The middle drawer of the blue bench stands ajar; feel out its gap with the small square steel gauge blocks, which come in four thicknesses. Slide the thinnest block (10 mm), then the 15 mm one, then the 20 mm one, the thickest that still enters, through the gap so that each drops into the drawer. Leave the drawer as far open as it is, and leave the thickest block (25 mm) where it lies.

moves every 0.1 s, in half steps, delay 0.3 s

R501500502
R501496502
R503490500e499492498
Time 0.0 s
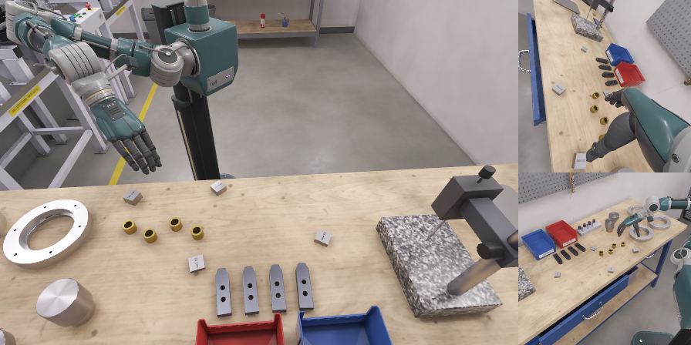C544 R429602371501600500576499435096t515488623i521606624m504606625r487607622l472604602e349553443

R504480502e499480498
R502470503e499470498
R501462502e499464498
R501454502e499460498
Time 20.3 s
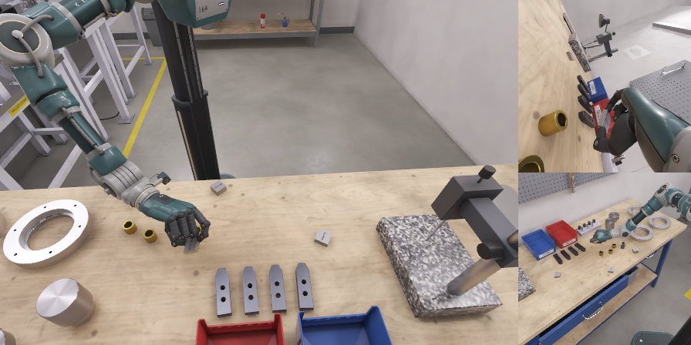C544 R464631328538569438582444488018t517524607i518569608m506545563r490543556l478542551e382547390

R517502562505524469500
R518502564505522469500e517536502
R518500564505522469500
R518500564505522469500
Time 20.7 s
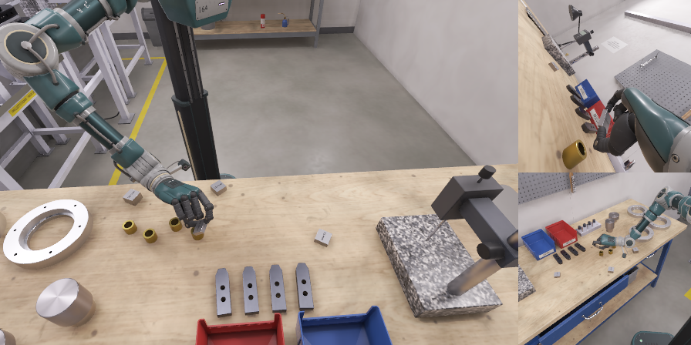C544 R468631340542562434564428473018t517524607i518569608m506545563r490543556l478542551e382553391

R518502564507522470500
R518500564506522468500
R518500564505522469500
R518502564505522469500
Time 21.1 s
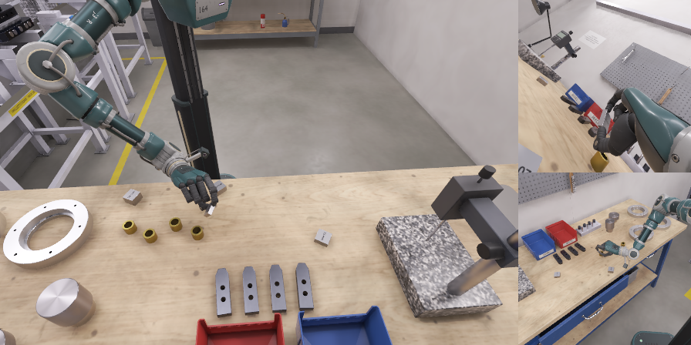C544 R471631353544555429540417461018t517524607i518569608m506545563r490543556l478542551e386562393

R519502563505522469500
R519502563506522468500
R519500563506524468500e535558531
R518500564505524469500e534560539
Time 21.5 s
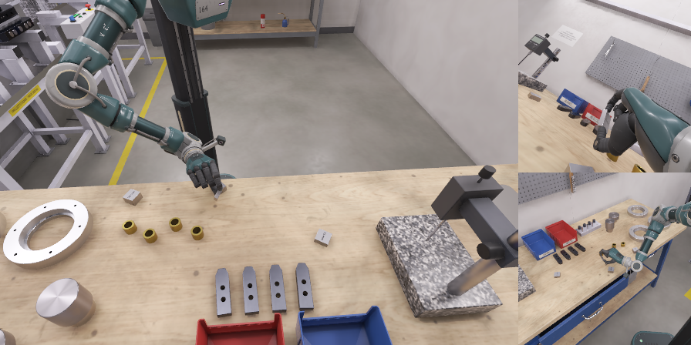C544 R475631366544548424513413453018t517524607i518569608m506545563r490543556l478542551e391575398

R519502563506522471500e523566555
R519502563506522471500e515570571
R518500564505522469500e518568581
R518500564506522468500e521564589
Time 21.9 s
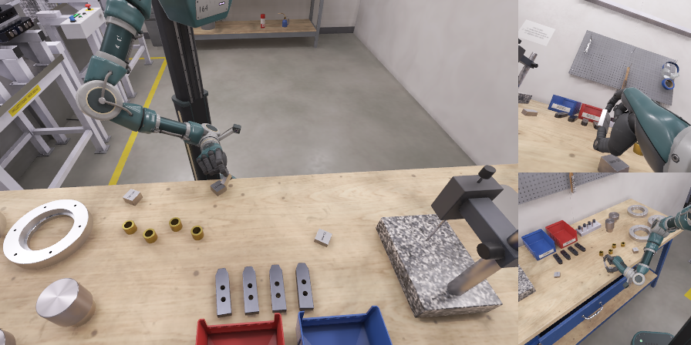C544 R479631379541542419485416449018t517524607i518569608m506545563r490543556l478542551e398588407

R519502563506522468500e525560594
R519504558505522469500e527554597
R518504554505522469500e530546600
R513508545505522469500e533536598
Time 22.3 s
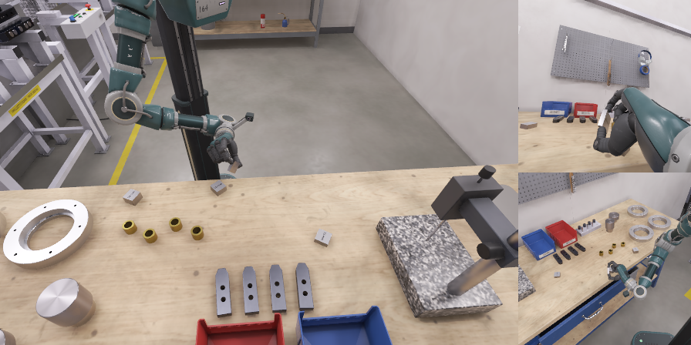C544 R483632392536537414458425450018t517524607i518569608m506545563r490543556l478542551e403603425

R509514533505522469500e534528592
R506520518506522468500e535522584
R505524506506522468500e539514563
R502526499506522468500
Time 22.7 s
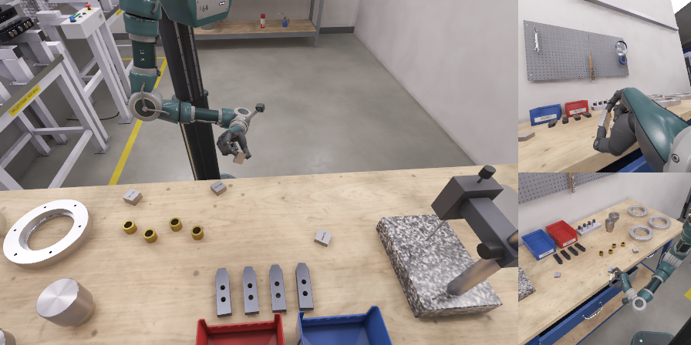C544 R486634401529533410434439456018t517524607i518569608m506545563r490543556l478542551e410611446

R502528496507522470500
R502528496507522470500
R503526498506522471500
R502526499506522471500
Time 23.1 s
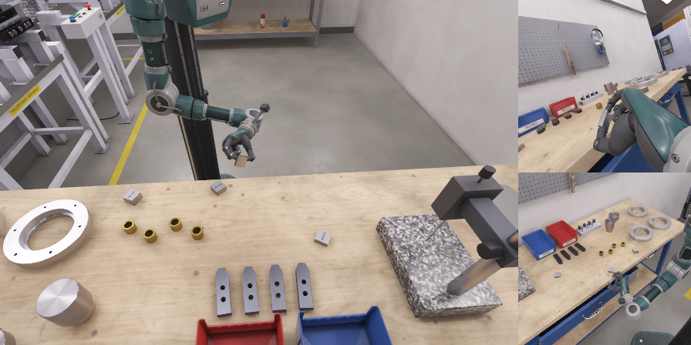C544 R486639401522531407415459466018t517524607i518569608m506545563r490543556l478542551e419613456

R502526499506522468500
R502526499506522468500
R502524499506520471500e531498502
R502520499505516476500e523498490
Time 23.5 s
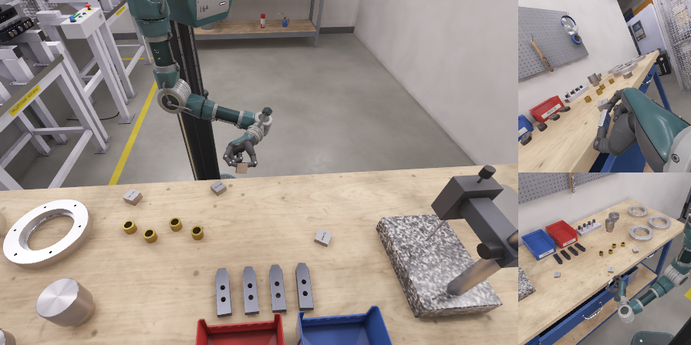C544 R486645400513531406404480480018t517524607i518569608m506545563r490543556l478542551e428613460

R502514499505512484500e513500488
R500506500504508492500e507500492
hold
hold
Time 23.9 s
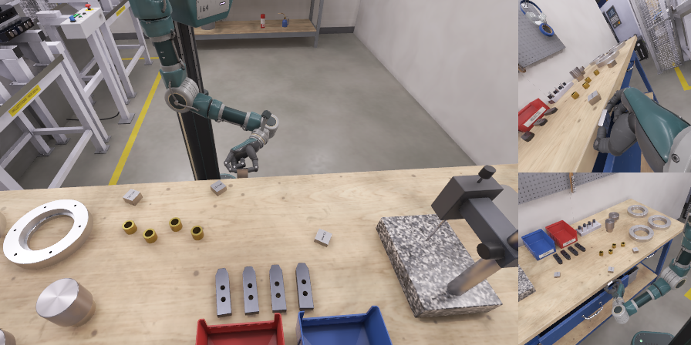C544 R486650399507532406400498492018t517524607i518569608m506545563r490543556l478542551e433613460

hold
R500502503
R500506500
R500508500500500497500
R500508500
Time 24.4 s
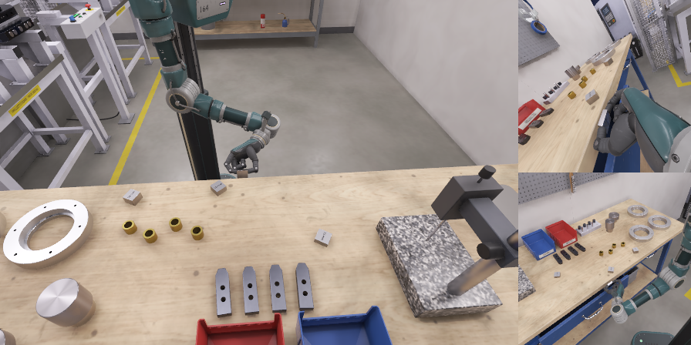C544 R486651399506533406400499493018t517524607i518569608m506545563r490543556l478542551e433613459

R500510500
R500510500
R500510500
R500508503
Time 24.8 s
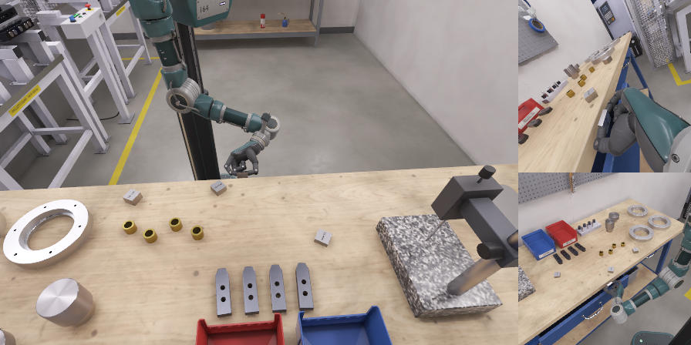C544 R486653398506533406400501493018t517524607i518569608m506545563r490543556l478542551e434613459

R501506504
hold
R500500503t501509497i501491496
Rt499500500i500499500
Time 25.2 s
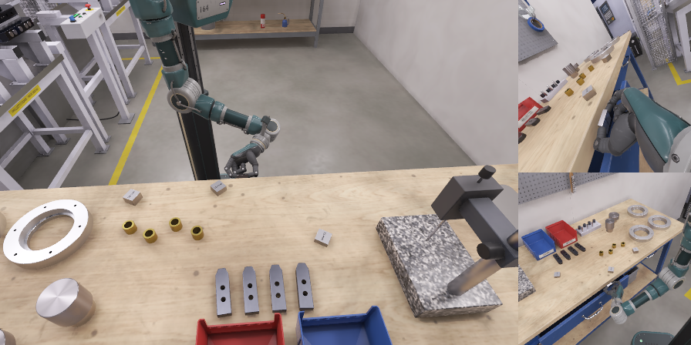C544 R486655398506533406400501493018t517524607i518569608m506545563r490543556l478542551e435613459

Rt500499500i500501500
Rt500498500i500502500
Rt500497500i500502500
Rt500497500i500502500
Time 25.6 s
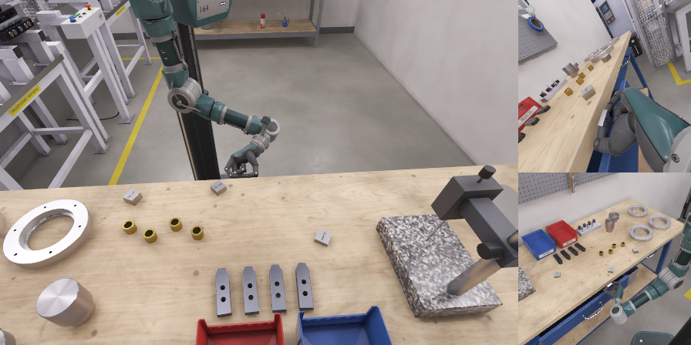C544 R486655398506533406400501493020t517523607i518570609m506545563r490543556l478542551e435613459

Rt499495500i499506500m500499504r500500503l500499503
Rt499497499i499505499m500499506r500499504
Rm500500506r500498507l501498506
Rm500500506
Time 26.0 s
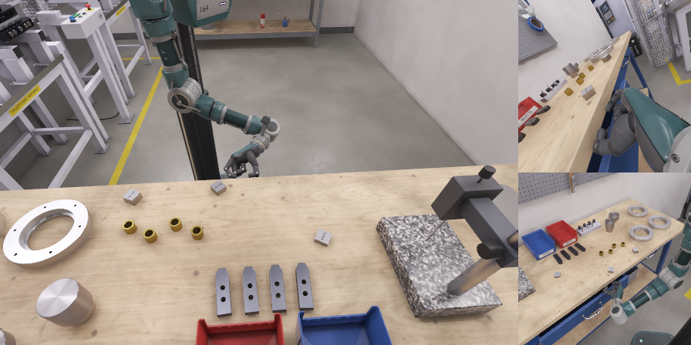C544 R486655398506533406400501493025t517519607i517573608m506544564r490543556l478541552e435613459

Rm500500505r500500503l500500503
Rm500499504r500500502l500500502
Rm500500502r500500502
Rm500500501
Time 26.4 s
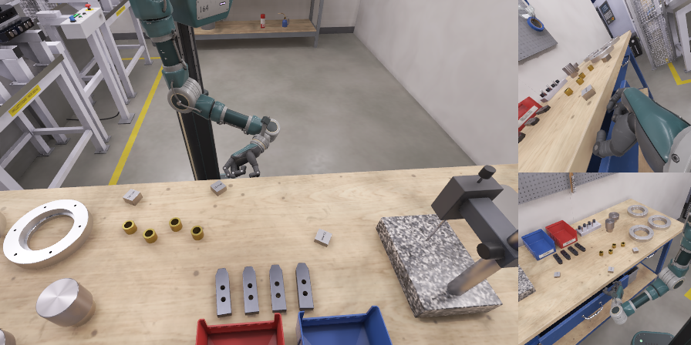C544 R486655398506533406400501493028t516518606i517577607m506544572r490541563l479539557e435613459

Rr500500502l501500501
hold
hold
hold
